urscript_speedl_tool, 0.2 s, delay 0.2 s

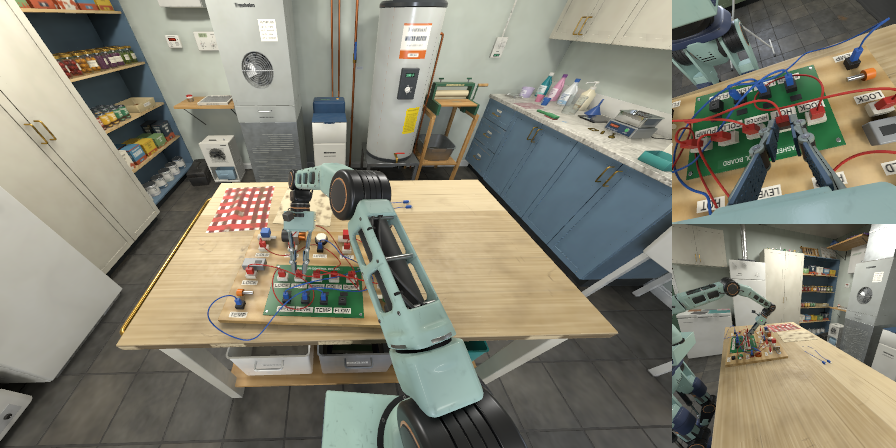R -120 601 447, -2 77 -63, -100 -1 3, 21. Base. Camera 672, 0 68 74, 100 0 0

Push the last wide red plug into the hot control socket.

speedl(in_tool([0.000, 0.000, 0.000, 0.00, 0.00, 0.00]), a=5)
rq_move(194)
set_base([0.000, 0.000, 0.00])
